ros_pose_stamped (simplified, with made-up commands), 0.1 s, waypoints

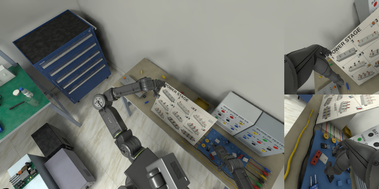R 466 -187 31, 10 -6 -99, 45 89 0, 18, tips 14 18 91, 14 61 92, 5 37 62, -8 34 55, -18 33 50. L 448 330 313, 0 0 -100, -100 0 0, 81, tips 13 10 103, 18 -89 104, 3 -90 105, -11 -90 102, -24 -88 86. Base. Camera 50 17 1211, 30 37 -88, 70 -71 -7
right_pose: {position: {x: 0.4657, y: -0.1866, z: 0.0313}, orientation: {x: 0.230, y: 0.971, z: -0.015, w: 0.057}}
right_gripper: {position: 0.0182}
right_thumb: {thumb_x: 0.0138, thumb_y: 0.0181, thumb_z: 0.0905}
right_index: {index_x: 0.0138, index_y: 0.0609, index_z: 0.0920}
right_middle: {middle_x: 0.0055, middle_y: 0.0368, middle_z: 0.0619}
right_ring: {ring_x: -0.0079, ring_y: 0.0341, ring_z: 0.0554}
right_little: {little_x: -0.0182, little_y: 0.0326, little_z: 0.0502}
left_pose: {position: {x: 0.4480, y: 0.3304, z: 0.3126}, orientation: {x: 0.707, y: -0.707, z: 0.000, w: 0.001}}
left_gripper: {position: 0.0806}
left_thumb: {thumb_x: 0.0126, thumb_y: 0.0104, thumb_z: 0.1033}
left_index: {index_x: 0.0177, index_y: -0.0891, index_z: 0.1042}
left_middle: {middle_x: 0.0034, middle_y: -0.0895, middle_z: 0.1052}
left_ring: {ring_x: -0.0105, ring_y: -0.0901, ring_z: 0.1021}
left_little: {little_x: -0.0237, little_y: -0.0879, little_z: 0.0857}
base: {forward: 0.0000, left: 0.0000, turn_left: 0.000}

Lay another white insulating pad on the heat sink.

right_pose: {position: {x: 0.4665, y: -0.1863, z: 0.0057}, orientation: {x: 0.230, y: 0.971, z: -0.013, w: 0.057}}
right_gripper: {position: 0.0178}
right_thumb: {thumb_x: 0.0135, thumb_y: 0.0178, thumb_z: 0.0906}
right_index: {index_x: 0.0138, index_y: 0.0610, index_z: 0.0919}
right_middle: {middle_x: 0.0055, middle_y: 0.0368, middle_z: 0.0620}
right_ring: {ring_x: -0.0079, ring_y: 0.0341, ring_z: 0.0555}
right_little: {little_x: -0.0181, little_y: 0.0326, little_z: 0.0502}
left_pose: {position: {x: 0.4482, y: 0.3307, z: 0.3124}, orientation: {x: 0.707, y: -0.707, z: 0.000, w: 0.001}}
base: {forward: 0.0000, left: -0.0001, turn_left: 0.000}
